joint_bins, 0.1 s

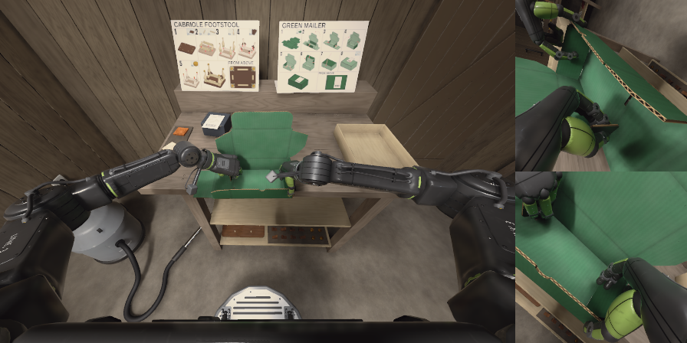R joints 73 42 -89 118 39 -73 73, 470 -105 911, 1 0 -100, 99 17 1, 59, tips 15 9 124, 23 83 126, 6 83 125, -10 40 67, -22 39 59. L joints 63 42 -77 92 83 -42 -60, 541 99 882, 47 -2 -88, 7 100 1, 0, tips 11 -38 123, 23 -48 124, 6 -50 123, -10 -43 56, -22 -42 51. Torso joints 442. Base. Head 0 49. Camera 98 0 1408, 66 0 -75, 0 -100 0

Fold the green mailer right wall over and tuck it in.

128 128 128 128 128 128 128 152 128 128 128 128 128 128 128 128 127 128 128 128 128 128 128 128 128 128 128 128 128 128 0 128 128 128 128 128 128 128 128 128 128 128 128 128 128 128 128 128 128 128 128 128
